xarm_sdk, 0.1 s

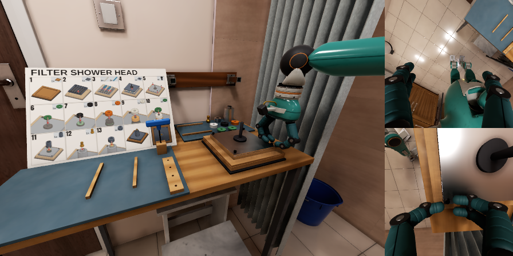R 205 -527 42, 4 0 -100, 85 -53 3, 14, tips 0 -16 129, 12 15 131, -12 14 130. L 342 184 389, 0 0 -100, 0 -100 0, 126, tips 0 75 145, 12 -74 147, -12 -74 147. Base. Head -52 22. Camera 165 -73 251, 58 -73 -37, -78 -62 0
right.set_servo_cartesian([204.9, -526.7, 42.0, 178.1, -1.1, 57.8])
right.set_gripper_position(94)
right.move_thumb(0.0, -16.4, 129.2)
right.move_index(11.5, 14.7, 130.9)
right.move_middle(-11.5, 14.5, 130.3)
left.set_servo_cartesian([341.6, 183.9, 388.9, 180.0, 0.2, 0.0])
left.set_gripper_position(850)
left.move_thumb(0.0, 75.1, 145.4)
left.move_index(11.5, -74.0, 146.6)
left.move_middle(-11.5, -74.0, 146.6)
base.move(0.0, 0.0, 0.0)
head.move(-51.6, 21.9)

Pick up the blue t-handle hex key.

right.set_servo_cartesian([204.8, -526.7, 44.5, 178.1, -1.1, 57.8])
right.set_gripper_position(96)
right.move_thumb(0.0, -16.3, 129.3)
right.move_index(11.5, 14.9, 130.8)
right.move_middle(-11.5, 14.4, 130.2)
left.set_servo_cartesian([341.5, 183.9, 389.0, 180.0, 0.2, 0.0])
